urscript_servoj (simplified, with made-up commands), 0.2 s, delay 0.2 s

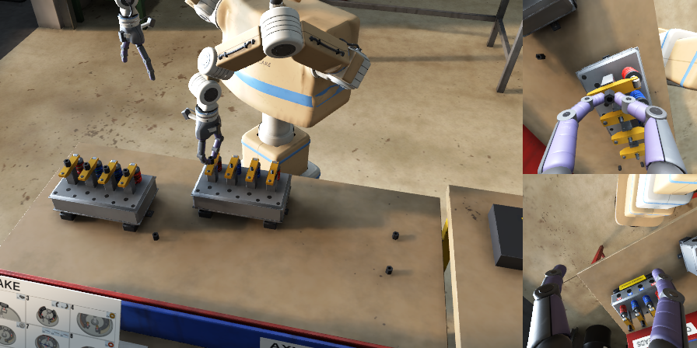R joints 143 43 -116 118 -83 37 69, 324 -307 298, 0 0 -100, 0 100 0, 126, tips 0 -74 146, 0 74 147. L joints 132 -4 -131 101 -40 33 -153, 368 80 184, 0 0 -100, -97 -22 0, 10, tips 0 13 145, 0 -13 146. Torso joints 505. Base. Camera 1050 946 1142, -52 -51 -68, -70 71 1
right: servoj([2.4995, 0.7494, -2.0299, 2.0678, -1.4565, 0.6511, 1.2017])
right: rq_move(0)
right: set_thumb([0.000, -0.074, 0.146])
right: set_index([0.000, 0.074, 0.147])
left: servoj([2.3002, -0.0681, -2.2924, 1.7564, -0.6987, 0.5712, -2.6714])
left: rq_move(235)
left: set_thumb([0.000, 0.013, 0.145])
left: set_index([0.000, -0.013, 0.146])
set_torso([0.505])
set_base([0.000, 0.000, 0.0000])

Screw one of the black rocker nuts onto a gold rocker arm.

right: servoj([2.4995, 0.7502, -2.0305, 2.0673, -1.4568, 0.6508, 1.2002])
left: servoj([2.2430, -0.0299, -2.2070, 1.7383, -0.8247, 0.5470, -2.1573])
left: rq_move(219)
left: set_thumb([0.000, 0.016, 0.145])
left: set_index([0.000, -0.018, 0.146])
